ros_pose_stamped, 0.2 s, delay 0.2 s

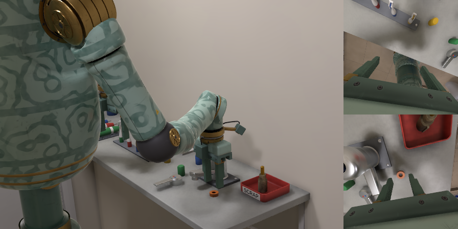R 417 -189 46, 0 1 -100, -17 -99 -1, 43. L 358 171 128, 0 0 -100, 0 -100 0, 110. Base. Camera -538 -1107 669, 63 71 -31, 73 -68 -7
right_pose: {position: {x: 0.4171, y: -0.1892, z: 0.0457}, orientation: {x: -0.996, y: 0.086, z: -0.001, w: 0.003}}
right_gripper: {position: 0.0427}
left_pose: {position: {x: 0.3576, y: 0.1709, z: 0.1277}, orientation: {x: -1.000, y: -0.001, z: 0.002, w: 0.002}}
left_gripper: {position: 0.1100}
base: {forward: 0.0000, left: 0.0000, turn_left: 0.000}

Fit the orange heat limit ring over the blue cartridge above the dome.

right_pose: {position: {x: 0.4169, y: -0.1882, z: 0.0156}, orientation: {x: -0.996, y: 0.086, z: -0.002, w: 0.003}}
left_pose: {position: {x: 0.3575, y: 0.1709, z: 0.1278}, orientation: {x: -1.000, y: -0.001, z: 0.002, w: 0.002}}
